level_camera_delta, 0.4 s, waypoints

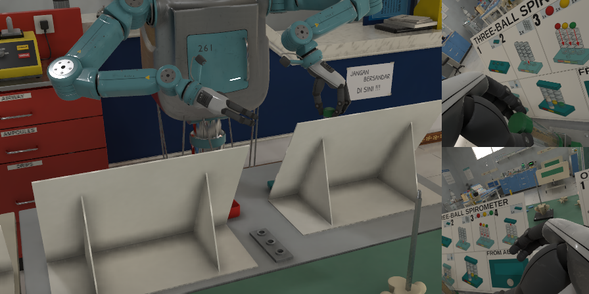R 54 469 1363, 83 50 25, 29 0 -96, 58, tips 15 10 124, 24 83 125, 6 83 125. L 281 488 1426, 0 100 -1, -89 0 45, 24, tips 15 -26 124, 24 -64 125, 6 -66 125. Base. Camera 684, -1 38 93, 100 3 0

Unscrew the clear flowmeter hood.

R500500500500500500501t500500500i500501500m500501500 L501501500501402501486t502486496i499508498m501508497 B500500500
